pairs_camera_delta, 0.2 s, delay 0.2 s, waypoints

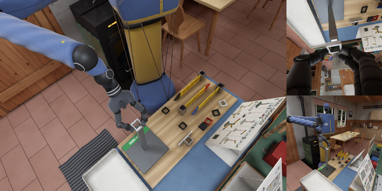R -30 128 790, 45 77 45, 84 -54 9, 34, tips 0 -29 177, 15 31 179, -15 24 177. Base. Camera 1922, -10 -52 -85

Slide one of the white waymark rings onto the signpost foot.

position x=+6 y=+18 z=+30 rotation rx=+0.0 ry=-0.4 rz=-0.4 grip=-15 thumb thumb_x=+0 thumb_y=+4 thumb_z=-1 index index_x=+0 index_y=-7 index_z=-2 middle middle_x=+0 middle_y=+0 middle_z=+0 | base forward=+0 left=+0 turn_left=+0.0
